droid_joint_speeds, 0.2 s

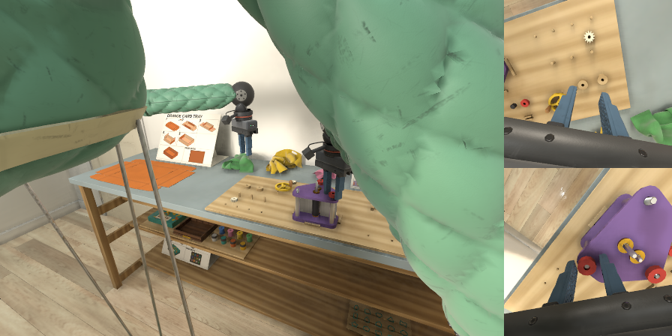R joints 5 34 -18 114 35 -104 66, 593 -324 124, -1 0 -100, 61 79 -1, 33. L joints 53 28 -75 99 58 -92 36, 708 14 191, 0 0 -100, 52 86 0, 33. Torso joints 945. Base. Camera -77 -389 458, 84 41 -36, 42 -91 -5

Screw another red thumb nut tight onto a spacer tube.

[0.25, 0.44, -0.51, -0.01, 0.38, 0.30, -1.80, 0.70, 0.00, 0.00, 0.00, 0.00, 0.00, 0.00, 0.00, 0.70, 0.000, 0.000, 0.000, 0.00]
